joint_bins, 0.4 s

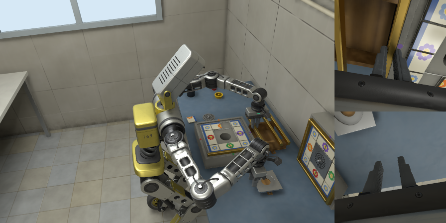R joints 103 84 -89 113 97 -102 32, 353 -398 162, 0 0 -100, -5 -100 0, 28. L joints 97 0 -94 55 97 -91 -38, 530 -21 127, 1 0 -100, -100 4 -1, 13. Torso joints 321. Base. Camera -69 -1103 1161, 8 79 -61, 98 -16 -8

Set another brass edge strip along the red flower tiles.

128 128 128 128 128 129 128 65 141 162 130 229 139 131 195 1 129 128 128 128
